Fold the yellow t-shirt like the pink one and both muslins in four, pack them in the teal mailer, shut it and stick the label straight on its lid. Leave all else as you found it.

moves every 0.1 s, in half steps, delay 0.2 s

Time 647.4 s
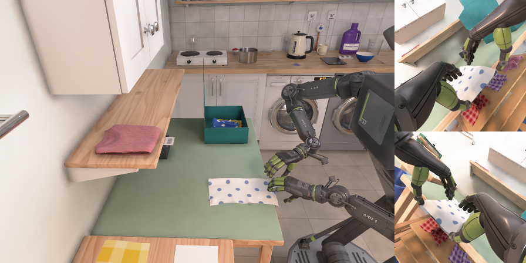C530 R582685472446579472430439463069t515505624i521589625m504589625r488589622l472591609e618627562 L577686450449580532568560458069t515495625i521411626m504411626r488411622l472409609e673668372

hold
hold
R499506498t500495500i500505500m500505500r500505500l500505498 L501506502
R497516497 L500514506
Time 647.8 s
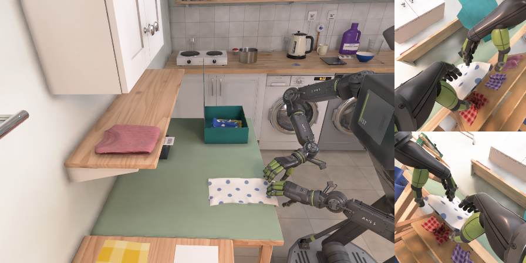C530 R582690472445579471430438464069t515505624i521589625m504589625r488589622l472591609e620631562 L577691451448579533567561458069t515495625i521411626m504411626r488411622l472409609e675669374

R495520497 L498514507
R493516496502500499500 L493510506
R487506497 L486506504
R479500499 L482502501
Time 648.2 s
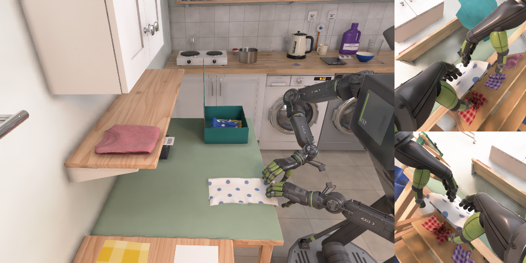C530 R581693471445579471430438464078t515500624i521593625m504593625r488594622l473594607e620632561 L577693452448579533567561458069t515495625i521411626m504411626r488411622l472409609e675670375

R475498500 L480498501
R477498500e490492494 L480498501
R479498499e488490495 L477498500
R479496499 L479498499
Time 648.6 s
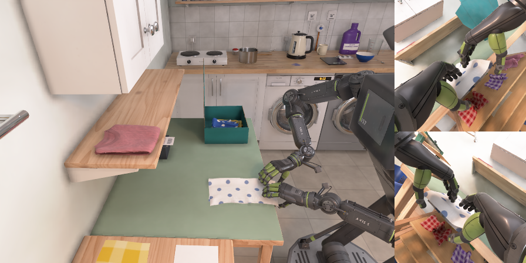C530 R577694471445579472430439463079t515500624i521593625m504594625r488594622l473595607e619632560 L573694453448579533567561458069t515495625i521411626m504411626r488411622l472409609e671670376

L487498499
R498498501
hold
R502498499
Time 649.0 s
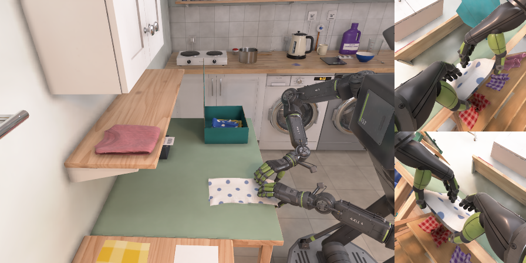C530 R572694471446579472430439463079t515500624i521593625m504594625r488594622l473595607e617630559 L568695453448579533567561458069t515495625i521411626m504411626r488411622l472409609e667671376

hold
hold
R504498499t500505500i500495500m500495500r500496500l500495502 L504496499t500496500i500504500m500505500r500504500l500505500
R508496500 L508494500l500505500
R513496501t500505500i500495500m500495500r500496500l500495502 L510494499t500496500i500504500m500505500r500504500l500503500
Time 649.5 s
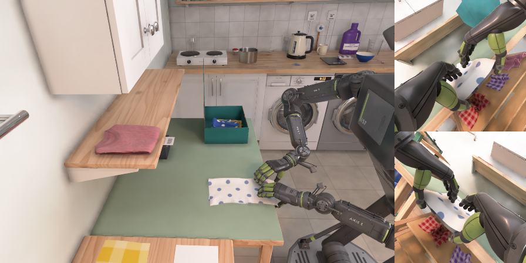C530 R572694471446579472430439463079t515500624i521593625m504594625r488594622l473595607e617630559 L569695453448579533567561458069t515495625i521411626m504411626r488411622l472409609e667671376

R513496501t500505500i500495500m500495500r500496500l500495501 L510494497t500496500i500504500m500505500r500505500l499499499
R510496499t500505500i500495500m500495500r500496500l500496500 L510494497t500496500i500504500m500506500l499497498
R508496500t500505500i500495500m500495500r500496500l500497500 L510494497t500496500i500504500m500506500r500505500l499496498
R510496499t500505500i500495500m500495500r500495500l500497499 L508494498t500496500i500505500m500506500r500505500l499492498
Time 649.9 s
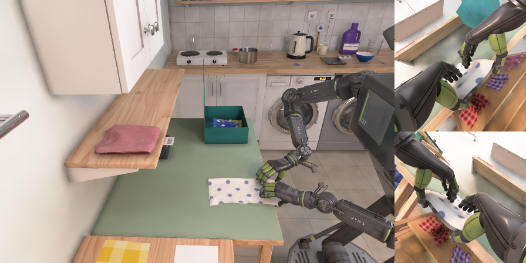C530 R574694471445579472430439463066t515506624i521587625m504587625r488589622l473588610e618631559 L570694453448579533567561458058t515490625i521416626m504417626r488416622l474418611e668671376

R510496499t500505500i500495500m500495500l500496500 L508496498t500496500i500505500m500506500r500505500
R508496500t500504500i500495500m500495500r500495500l500496500 L508494498t500496500i500505500m500506500r500506499
R506494500t500504500i500495500m500495500r500495500l500495500 L508494498t500496500i500506500m500506500r500506499
R506494500t499504500i500495500m500495500r500495500 L506494498t500496500i500506500m500506500r500505500
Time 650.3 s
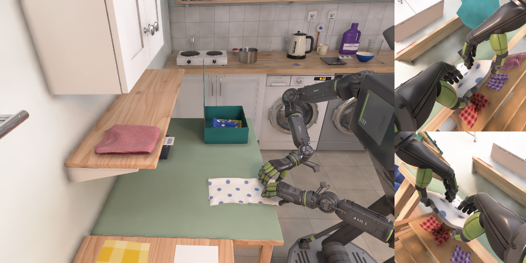C530 R576693471446579472430439463053t515512624i521580625m504581625r488583622l473582609e618631560 L571693452448579533567561458046t515485625i521422626m504425626r488423622l473412610e670670376

R506496500t499504500i500495500m500495500r500495500l500496500 L506494498t500496500i500506500m500506500r500504500
R508496500t500504500i500495500m500495500r500495500l500495500 L508494498t500496500i500506500m500506500r500504500
R508496500t500504500i500495500m500495500r500494500l500495500 L508494498t500496500i500506500m500506500r500505500
R508496500t500504500i500495500m500495500r500494500l500495500 L506494498t500495500i500506500m500506500r500505500
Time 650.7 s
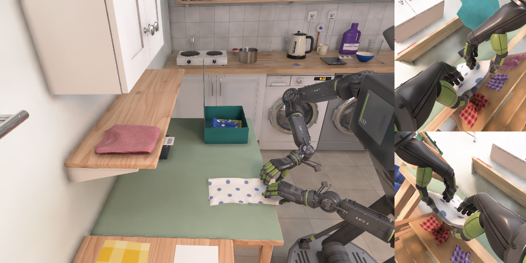C530 R577693471445579472430439463042t515517624i521574625m504574625r488577622l473577609e619631560 L573692452448579533567561458034t515481625i521429626m504433626r488429622l472410609e671670375

R506494500t500504500i500495500m500495500r500494500l500495500 L506494498t500495500i500506500m500507500r500505500
R504494501t500504500i500495500m500495500r500494500l500495500 L504494499t500495500i500506500m500507499r500505500
R502494501t500505500i500495500m500495500r500494500l500495500 L501494498t500495500i500506500m500507499r500505500
Rt500505500i500495500m500495500r500494500l500495500 L501494498t500495500i500506500m500506500r500505500
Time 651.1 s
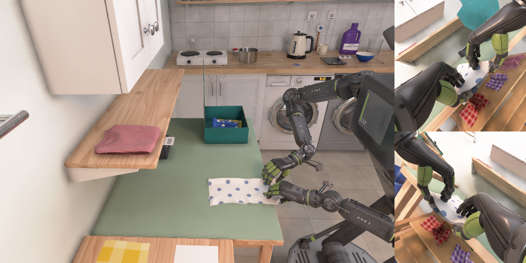C530 R578692472446579472430439463031t515522624i521567625m504568625r488570622l473570609e619631561 L574691452448579533567561458021t515475625i521437626m504441626r488435621l472410609e672670375

R500494500t500505500i500495500m500495500r500494500l500495500 L501494498t500495500i500507500m500505500r500505500
R501494502t500505500i500495500m500495500r500494500l500495500 L501494498t500495500i500507500m500506500r500505500
R501494502t500505500i500495500m500495500r500494500l500495500e496494501 L499494498t500495500i500507499r500505500
R502494501t500505500i500495500m500495500r500494500l500495500e496494499 L500494500t500495500i500507498r500505500
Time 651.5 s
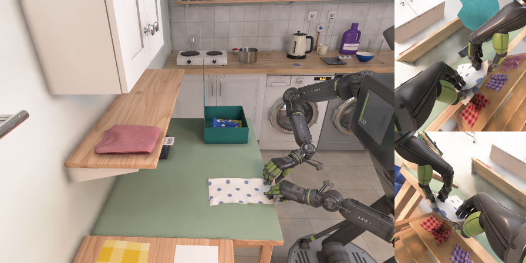C530 R578692472446579472430439463019t515527624i521561625m504561625r488562622l472564609e619630561 L574690451448579533567561458007t515469625i521445626m504449626r488442622l472410609e672670374

R502494499t500505500i500494500m500495500r500494499l500495500 L502494499t500495500r500505500
R501494502t500505500i500494500m500494500r500494499l500495500 L501494498t500493499r500505500
Rt500505500i500494500m500494500r500495500l500494500 L501494498t500491497i499505498m501503498r500505500
Rt500505500i500494499m500494500r500496500l500494500 Lt502476491i498513495m501508496l500501500
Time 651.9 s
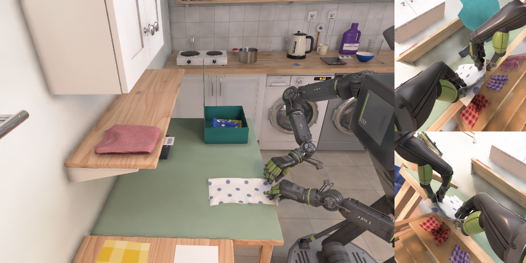C530 R578691472446579472430439463007t515534625i521555626m504555626r488554622l472557609e619629562 L574689451448579533567561458000t515466625i522450625m503452626r488448622l472410609e671669374

Rt500506499m500495499r500496500l501495500 Lt504464481i497520490m502511493
Rt500508499 Lt505460478i496522489m502512493l500502501
Rt500511497i499493498m500496498 Ll500503501
Rt502526490i498485494m501492496 Li497523488l500502501
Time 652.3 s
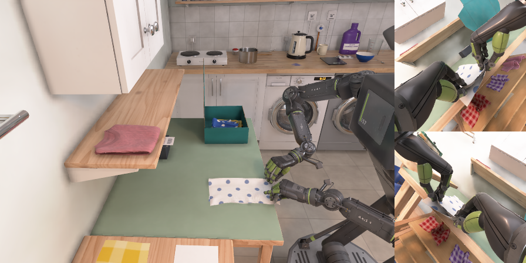C530 R578690473445579472430439463000t515536625i522551626m504549626r488548622l472550610e619629562 L574689451448579533567561458000t516464625i523450626m502453625r488453622l472411609e671669374

Rt504538480i497477489m501488493
Rt505541477i495477488m501487493 Ll500499500
hold
Ll501499500
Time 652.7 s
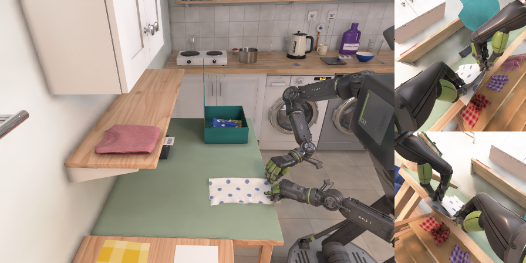C530 R578690473445579472430439463000t516538625i523549625m505549626r488547622l473549609e619629562 L574689451448579533567561458000t515463625i521449626m503454625r488453622l472413610e671669374

hold
Ri496476488
hold
Le493496489
Le478490473
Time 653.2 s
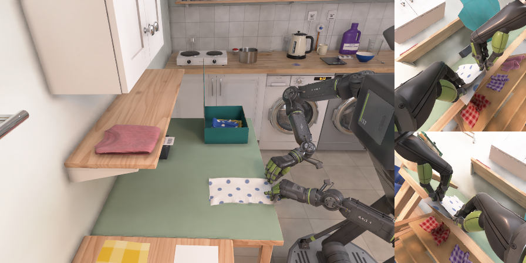C530 R578690472446579472430439463000t515539625i522550626m505549626r488547622l473549609e619629562 L574689451448579533567561458000t515463625i521449626m503454625r488453622l473413610e671669374

Le467486463
Le462484460
L501500498e460482461
L501498498e456478460
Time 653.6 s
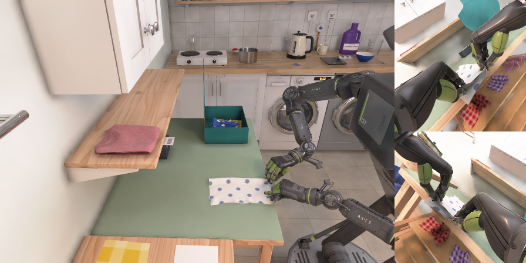C530 R578690473446579472430439463000t515539625i521550626m505548626r488547622l473549609e619629562 L574689451448579533567561458000t515463625i521449626m503454625r488453622l473413610e667668369

Le452474461
Le447472465
Le446470467
Le442466468
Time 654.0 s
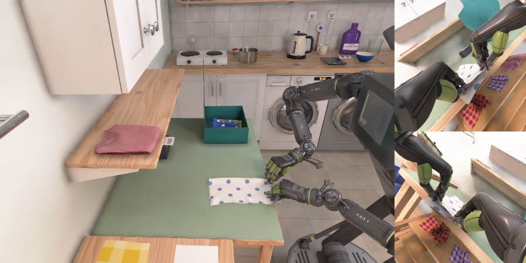C530 R578690472446579472430439463000t515539625i521550626m505548626r488547622l473549609e619629562 L574689451448579533567561458000t515463625i521449626m503454625r488453622l473413610e657663361

L501498498e439464473
Le438462477
Le439460481
L501498498e447464487
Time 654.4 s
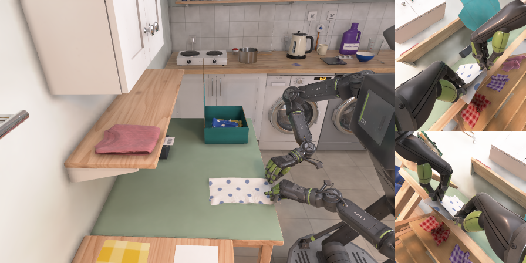C530 R578690472446579472430439463000t515539625i521550626m505548626r488547622l473549609e619629562 L574689451448579533567561458000t515463625i521449626m503454625r488453622l473413610e645656355

L501500498500500500500e471480493
Le491494498
hold
hold
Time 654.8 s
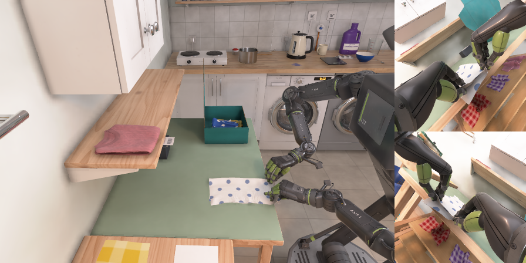C530 R578690472446579472430439463000t515539625i521550626m505548626r488547622l473549609e619629562 L573689451448579533567562458000t515463625i521449626m503454625r488453622l473413610e635650352

hold
Lt504468484i498518492m502505496r499495501
L504498499501498502500t501494496i500495500m500486501r498483503l500498499
Lt500523501i500469502m500465502r499465501
L504500501t499533501i500466500m501464501r499465499
L505500503t499531501m501475499r501481498l500496499
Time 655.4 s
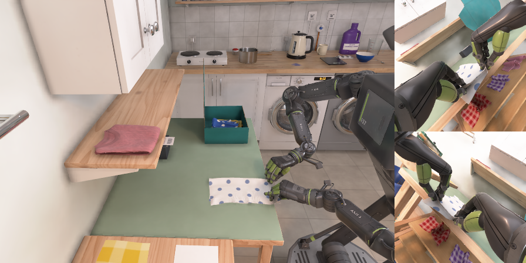C530 R578690472446579472430439463000t515539625i521550626m505548626r488547622l473549609e619629562 L574689451447578533567562459000t516462624i521448626m503449625r487447623l472413610e635650352

L505500503502500501500t500514499i500488498m501489498
L504498501502498501500i500496499r501496499
L504498501m500499500
L504498501
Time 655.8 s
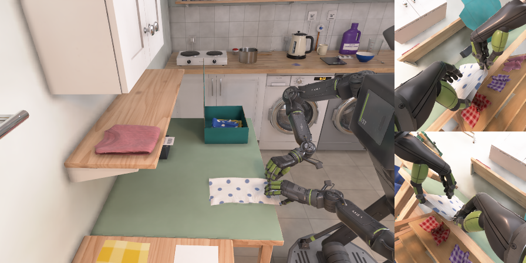C530 R578690473445579472430439463000t515539625i521550626m505548626r488547622l473549609e619629562 L574689451447578533566563459064t515493625i521414626m504413626r487416622l473411609e636650352

L504498501501498502500
hold
L504500501
L504500501501500502500
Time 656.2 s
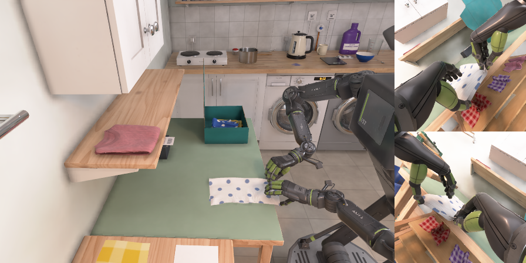C530 R578690473445579472430439463000t515539625i521550626m505548626r488547622l473549609e619629562 L575689451446577533567563461067t515494624i521413626m504412626r487412622l472410609e637651353

L504500499501498502500
L502498499
hold
hold
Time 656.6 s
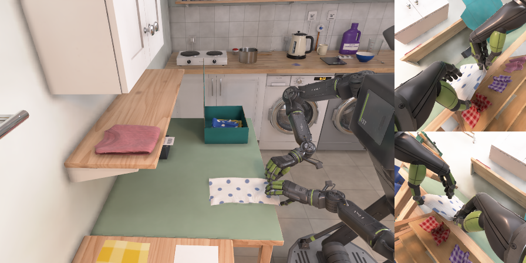C530 R578690473446579472430439463000t515539625i521550626m505548626r488547622l473549609e619629562 L575689451445577533566564461067t515494624i521413626m504412626r487412622l472410609e637652353

hold
L507500502502498506500
L513500503505494509500
L516502504505492511500
L514500505505494511500
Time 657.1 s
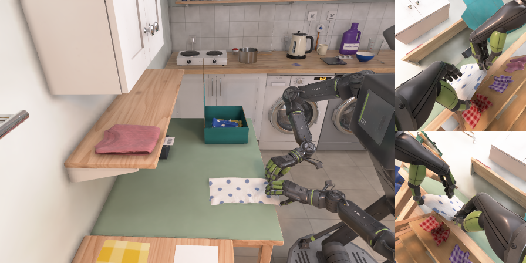C530 R578690472446579472430439463000t515539625i521550626m505548626r488547622l473549609e619629562 L575689451443576532566565462067t515494624i521413626m504412626r487412622l472410609e638653354

L511504503505494509500
L507510504504494507500
L503514505
L501518504501496504500
